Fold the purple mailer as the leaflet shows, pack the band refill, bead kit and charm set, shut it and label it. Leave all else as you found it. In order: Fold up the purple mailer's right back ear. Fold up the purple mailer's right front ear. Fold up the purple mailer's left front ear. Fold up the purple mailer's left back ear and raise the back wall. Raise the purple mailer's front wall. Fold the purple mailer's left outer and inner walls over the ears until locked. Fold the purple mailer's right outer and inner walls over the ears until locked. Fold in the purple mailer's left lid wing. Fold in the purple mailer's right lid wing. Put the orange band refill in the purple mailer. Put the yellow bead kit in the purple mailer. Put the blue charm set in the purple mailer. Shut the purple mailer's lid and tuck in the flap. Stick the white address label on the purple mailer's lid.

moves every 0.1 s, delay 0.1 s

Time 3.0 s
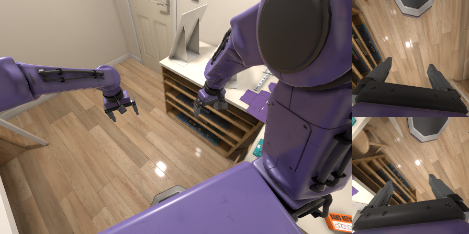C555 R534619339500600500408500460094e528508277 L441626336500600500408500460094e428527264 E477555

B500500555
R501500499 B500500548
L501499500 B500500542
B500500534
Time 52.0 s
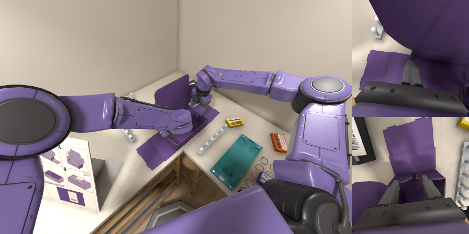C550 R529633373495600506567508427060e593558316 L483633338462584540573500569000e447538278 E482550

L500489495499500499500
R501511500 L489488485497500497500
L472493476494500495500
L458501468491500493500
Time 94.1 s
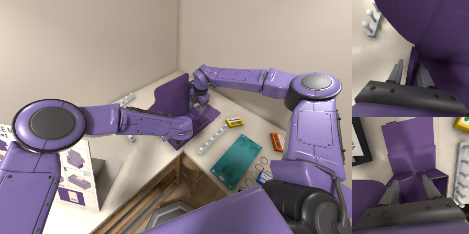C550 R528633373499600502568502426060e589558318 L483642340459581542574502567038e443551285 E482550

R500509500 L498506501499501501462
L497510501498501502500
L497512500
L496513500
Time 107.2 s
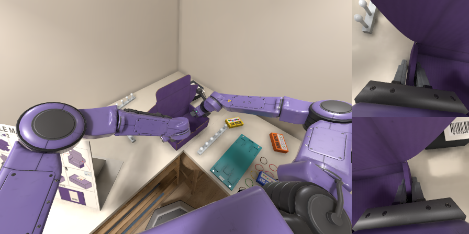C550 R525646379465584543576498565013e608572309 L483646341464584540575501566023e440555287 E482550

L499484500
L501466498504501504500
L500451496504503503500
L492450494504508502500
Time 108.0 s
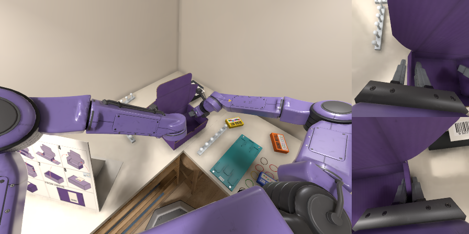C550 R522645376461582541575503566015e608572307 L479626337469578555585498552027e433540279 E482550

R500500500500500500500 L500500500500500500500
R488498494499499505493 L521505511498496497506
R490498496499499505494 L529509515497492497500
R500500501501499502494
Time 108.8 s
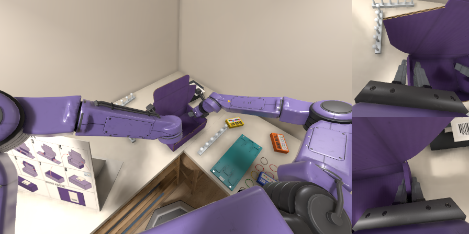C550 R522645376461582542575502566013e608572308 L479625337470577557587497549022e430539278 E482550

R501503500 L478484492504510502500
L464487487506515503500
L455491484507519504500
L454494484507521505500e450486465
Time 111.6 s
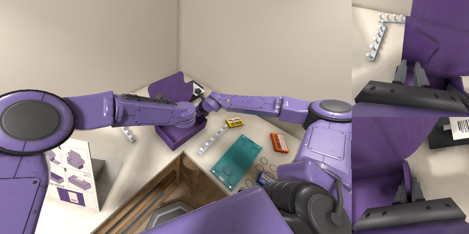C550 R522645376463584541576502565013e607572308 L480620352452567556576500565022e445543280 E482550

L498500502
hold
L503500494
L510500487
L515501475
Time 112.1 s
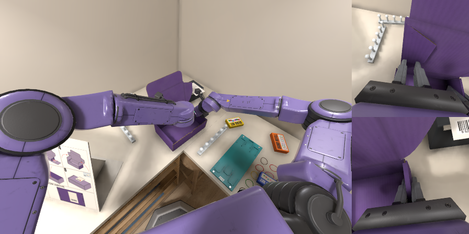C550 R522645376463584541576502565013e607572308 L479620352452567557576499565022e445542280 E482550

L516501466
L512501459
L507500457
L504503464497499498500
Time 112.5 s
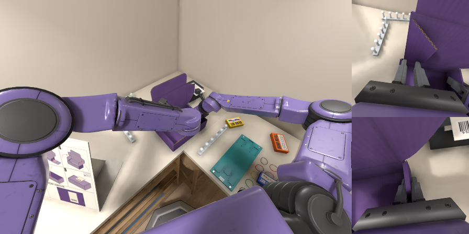C550 R522645376462583541576502565013e607572308 L484620343452567557576499565022e447540279 E482550

L504506475494499495500
L506515483489499491500
L509523485486500489500
L507533488488500490500
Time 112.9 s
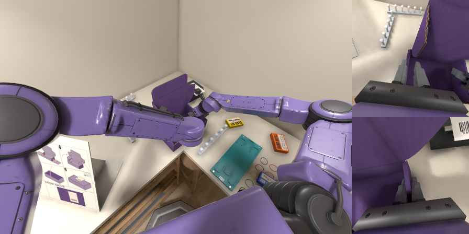C550 R522645376462583541575502566013e607572308 L486622333455572553576499565022e444538278 E482550

L505539492492500494500
L502539497
L501533500
L501522500
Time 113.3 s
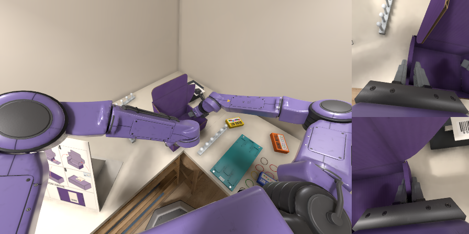C550 R522645376462583541575502566013e607572308 L488634329462581545576500565022e441546282 E482550

hold
hold
hold
hold
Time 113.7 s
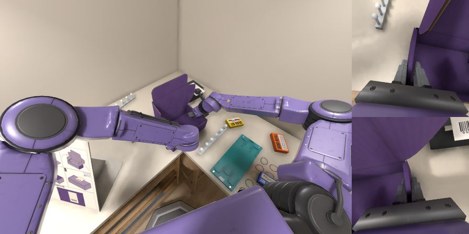C550 R522645376462583541575502566013e607572308 L488639329462581545576500565022e442549283 E482550

hold
hold
L500498500
hold
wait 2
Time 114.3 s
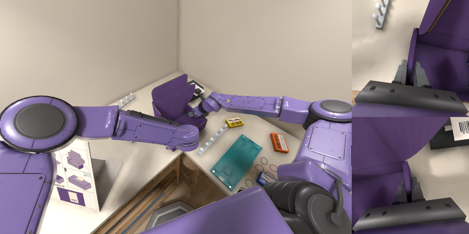C550 R522645376462583541575502566013e607572308 L488639329462581545576500565022e442549283 E482550

R500500500500500500500
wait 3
R500500500500500500510 L500500499500500500478
R500500500500500500509
hold
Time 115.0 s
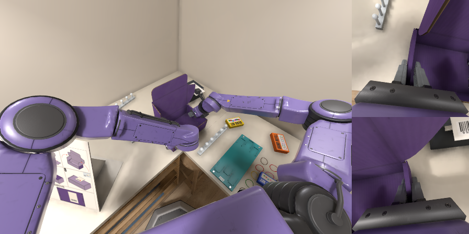C550 R522645376463583541575502566023e607571308 L488639329462581545576500565013e442549283 E482550

hold
hold
R500495500501500502500
R501485500
R503469498
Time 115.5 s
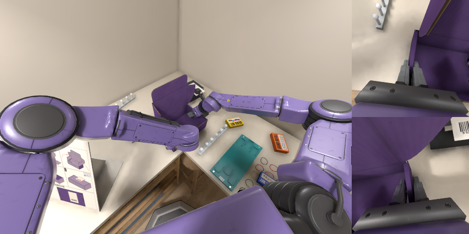C550 R522645375463583540575502566022e607571308 L488639329462581545576500565013e442549283 E482550

R505453497501500501500
R507447500501497502500
R509449506502493503500
R512463514503488504500
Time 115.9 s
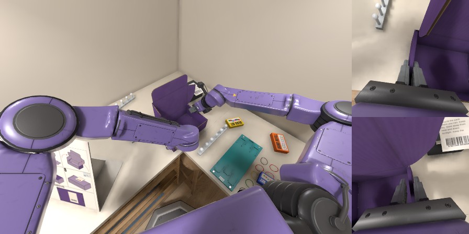C550 R524630375460582541574503567022e612569302 L488639329462581545576500565013e442549283 E482550

R513477520504483505500
R515490524505481506500
R515495527505480507500
R515496528506480507500
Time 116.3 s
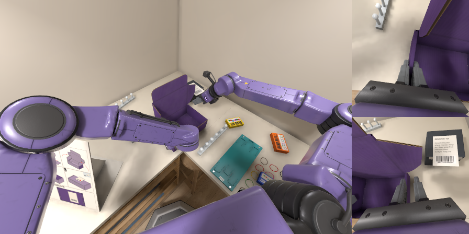C550 R527622380450578537563504578022e613569301 L488639329462581545576500565013e442549283 E482550

R515496527506479507500
R514495527506479507500
R513496526506479507500
R500496525506482506500
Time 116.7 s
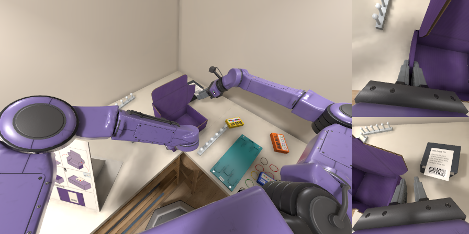C550 R532621389436572528543503590022e611571303 L488639329462581545576500565013e442549283 E482550

R483499522505485505500
R471500516
R468502510502495501500
R478501501
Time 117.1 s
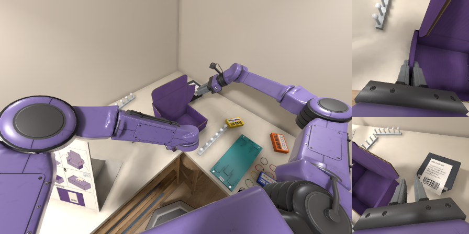C550 R529620397428566519526500597022e603572311 L488639329462581545576500565013e442549283 E482550

R491501493
R505501484
R513501478
R514501472500502500500
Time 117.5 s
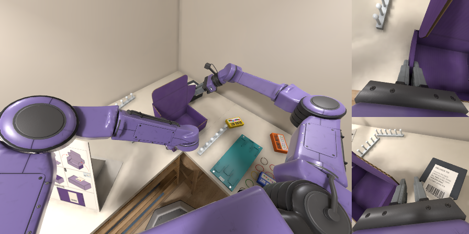C550 R525621396427566519524499597022e602572312 L488639329461581544575500566013e442549283 E482550

R511501467500504500500
R506501466499507500500
R501500470499510500500
R497500476499512500500
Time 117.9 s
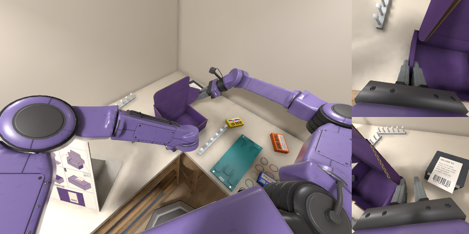C550 R529621385428566523530499596022e613573301 L488639329462581545576500565013e442549283 E482550

R494500480500512500500
R490501480500514500500
R484500478500518500500
R478500478499521500500
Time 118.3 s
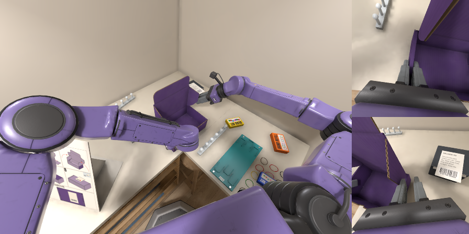C550 R528621379432566532542499591022e617573297 L488639329462581545576500565013e442549283 E482550

R472499482499523501500
R470499489499522501500
R469499496500521501500
R471499504500517501500 L500500501500501500500
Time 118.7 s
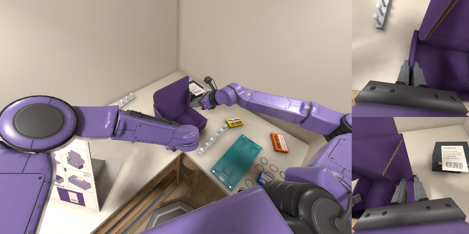C550 R519621373443566549565500576022e616572298 L488639329462581544575500566013e442549283 E482550

R474499511500512500500
R479499514500507500500
R484499515
R490500511
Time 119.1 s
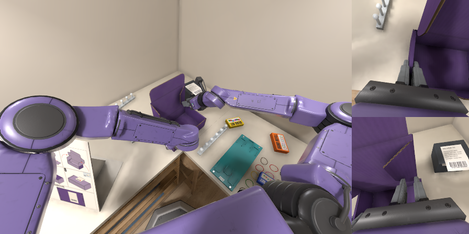C550 R511621375450566556575501566022e611569304 L488639329461581544575500566013e442549283 E482550

hold
hold
hold
R504500496
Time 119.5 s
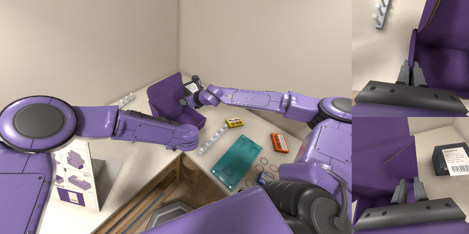C550 R509621378450566556575501566022e608568306 L488639329462581545576500565013e442549283 E482550

R510500489
R520500482
R530501479
R537501481
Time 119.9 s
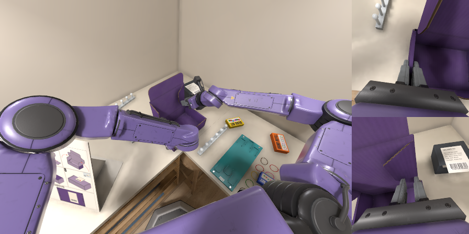C550 R512621375450566557575501566022e611569303 L488639329462581545576500565013e442549283 E482550

R541501485
R541501487
R538501486
R528500488
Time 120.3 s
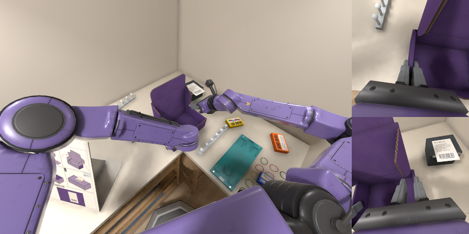C550 R526621369450566557575501566022e622575288 L488639329462581545576500565013e441549283 E482550

R516500492
R506500497
hold
hold
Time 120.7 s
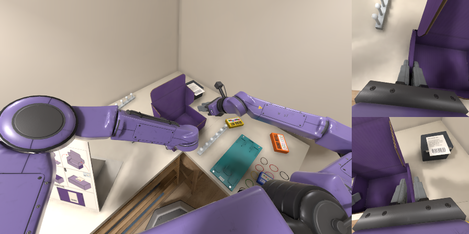C550 R532621366450566557575501566022e624577283 L488639329462581545576500565013e441549283 E482550

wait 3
R500500499
R500499499
hold
hold
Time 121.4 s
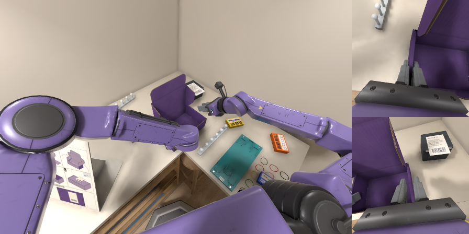C550 R532621366450566556575501566022e625577283 L488639329462581545576500565013e442549283 E482550

hold
R511501501498503499540 L500500500500500500522
R523503504495506497540 L500499500
R541507509489513495540 L501492499
R553510513483518492512 L502481497
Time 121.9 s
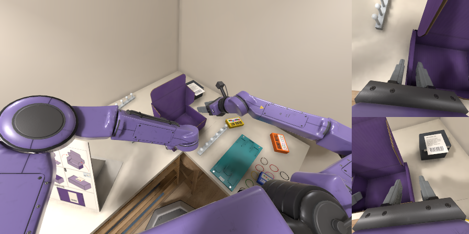C550 R535621366452568556577501564061e625578282 L488639329462581545576500565035e442549283 E482550

R562513515479523491500 L502465495
R564513515478524490500 L499454492
R565513514478525489500 L485458484498498498500
R564512513479524489500 L469468476496497497500
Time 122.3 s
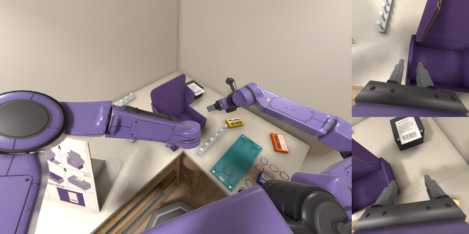C550 R556626372474584548591505541073e625577282 L488627327462581545576500565035e438541279 E482550

R556510511481521490500 L456479471495497496500
R544508509485517492500 L451484470495497496500
R527504506490511495500 L456488472495497497500
L464491477496497497500
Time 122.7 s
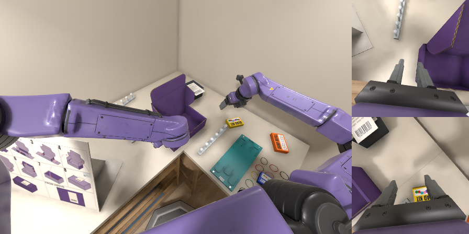C550 R573629375491594534598502520073e623575286 L477620319465584541575499567035e425536275 E482550

L478495485
hold
hold
hold
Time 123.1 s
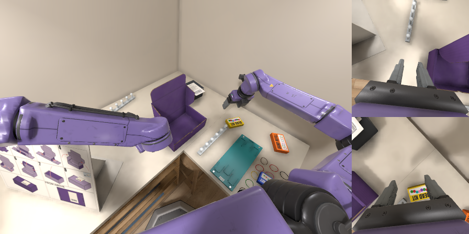C550 R576629376495595531599500515073e622574288 L468618314466587537573499568035e414535270 E482550

hold
hold
L498500500
R501500499 L498500500 B500500498
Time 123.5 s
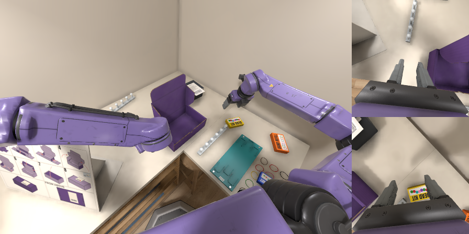C550 R576629376495595531599500515073e622574288 L468618313466587537573500569035e414535269 E482550

R502500499 L497500500 B499500496
R505500497500501500500 L497500500500499500500 B498500493
R507500496 L497500500 B498500490
R508500496500502500500 L496499501 B498500488
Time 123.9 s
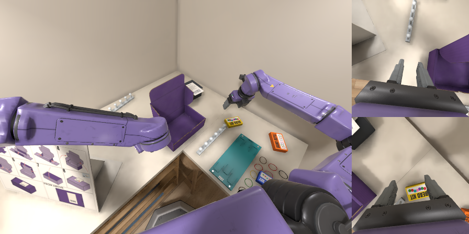C550 R577629376495595531599500515073e622575288 L467618313466587536572500569035e414535269 E482550

R508500496 L494500501500498500500 B497500486
R507500497 L491500501 B497500484
R507499496500501500500 L489500500500497500500 B496500482
R506499497 L487499499500497500500 B496500480
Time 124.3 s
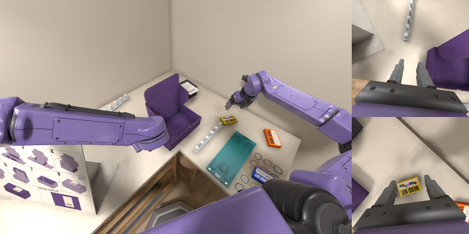C550 R580629375496595531599500513073e623576286 L465618314465587536571500570035e412535268 E482550

R505500497500501500500 L486500499500496500500 B496500479
R505500497500501500500 L484500498500495500500 B496500478
R504500498 L483500499500495500500 B495500477
R504500498500501500500 L481500498500495500500e492496492 B495500476
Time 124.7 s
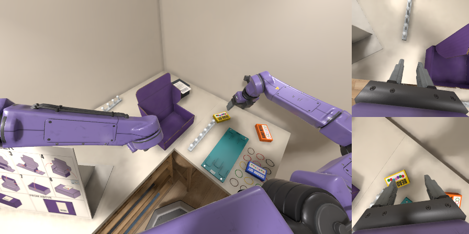C550 R581629374496595531599500512073e624576285 L460618313464587534568500573035e409535266 E482550

R504499497 L481499497500495501500e492496491 B495500475
R504499498500501500500 L480500496500494501500 B495500474
R503500499 L480500496500494500500 B494500474
R502500499 L479500496500494500500 B495500474
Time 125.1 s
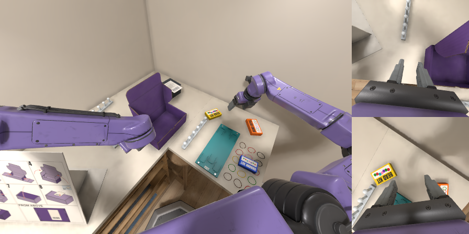C550 R583629373496595531599500511073e624577284 L454618313461586532563500578035e406534264 E482550

R501500499 L479500495500494500500 B495500474
L478500494500494500500 B495500474
L479500494500494500500 B494500475
R499500500 L479500493500494500500 B495500476
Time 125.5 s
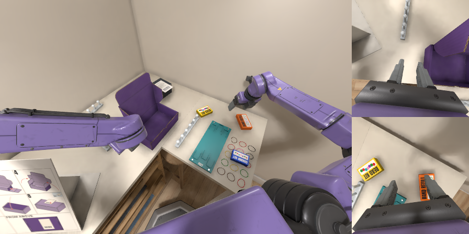C550 R583629373496595531599500511073e625577282 L446618311459587529557500582035e401534260 E482550

R498499501 L480500492500494500500 B495500477
R497500502 L480500492500494500500 B496500478
R496500502 L481500493499494500500 B496500480
R496500502500499500500 L482500492499495500500 B496500481
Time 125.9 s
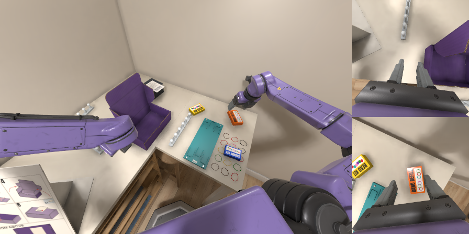C550 R583629373496595531599500511073e624577283 L440618308458587527552499585035e398534256 E482550

R495500502 L483500493499495500500 B496500483
R495500502 L484500492500495501500 B497500485
R494499502500499500500 L486500493500496501500 B498500487
R493500503 L488500493500496500500 B498500490
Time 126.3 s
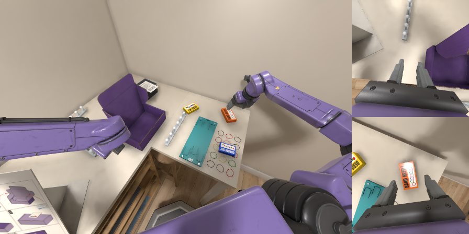C550 R581629374496595531599500512073e624576284 L434618306456587523547500588035e394534253 E482550

R492500504500499500500 L489500494500497500500 B498500492
R492500504500498500500 L490500494500497500500 B499500494
R492499503 L492500495500498500500
R493500504 L494500496500498500500
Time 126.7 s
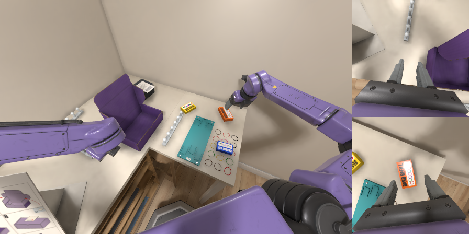C550 R578629375496595531599500514073e623575286 L431618304455587522544500590035e392534251 E482550

R493500504500499500500 L496500497
R494500503 L497500497
L498499498500499500500
R498500500
